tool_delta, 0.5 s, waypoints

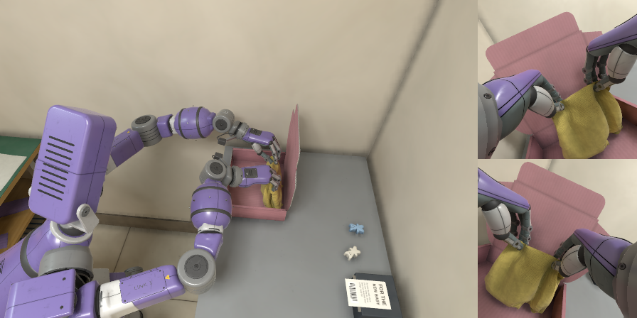R 116 860 672, 51 84 20, 85 -52 -1, 0, tips 18 45 122, 23 61 127, 5 57 125, -13 51 122. L 127 859 769, 46 84 -29, -84 51 16, 0, tips 19 -44 123, 21 -58 127, 6 -56 126, -12 -49 122. Base. Camera 1002, 1 74 67, 100 -1 0

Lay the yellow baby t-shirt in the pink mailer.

R509400496568500514500t503533480i496472487m500487494r500500500 L509600496433500486500t502465479i498528486m499514493r500500500 B500500500
